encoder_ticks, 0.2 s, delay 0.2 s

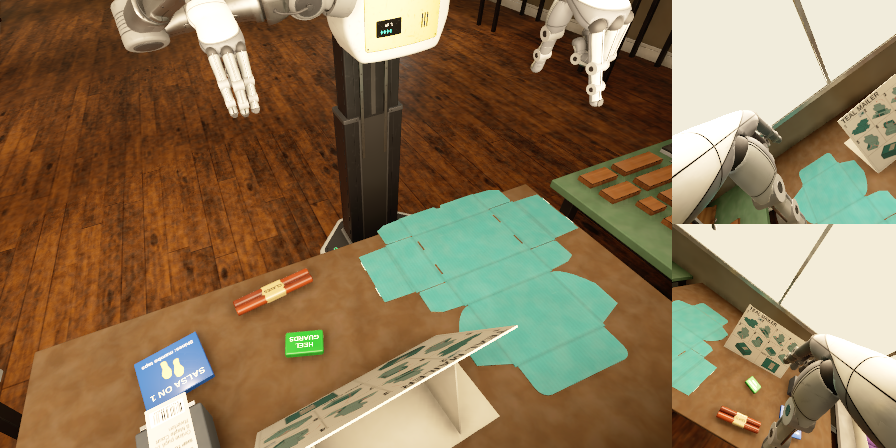R joints -25 83 55 140 87 -85 39, 403 -474 1297, 0 0 -100, 100 0 0, 104, tips 9 -10 133, 25 112 135, 6 111 135, -11 113 131. L joints 105 34 -72 75 -106 83 -116, 684 -47 1327, 0 0 -100, -100 0 0, 73, tips 9 10 133, 16 -110 135, 7 -47 80, -11 -43 72. Torso joints 867. Base. Camera 1080 -537 1595, -68 21 -70, 37 93 -8
1763,2988,2669,3644,3035,1082,2493,104,9,-10,133,25,112,135,6,111,135,-11,113,131,3242,2439,1224,2903,840,2987,728,73,9,10,133,16,-110,135,7,-47,80,-11,-43,72,867,0,0,2048

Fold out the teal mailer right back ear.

1763,2988,2670,3644,3036,1082,2493,72,9,-10,133,17,112,134,6,47,84,-11,43,74,3242,2439,1224,2903,840,2987,729,73,9,10,133,16,-112,135,6,-47,80,-11,-43,72,867,0,0,2048
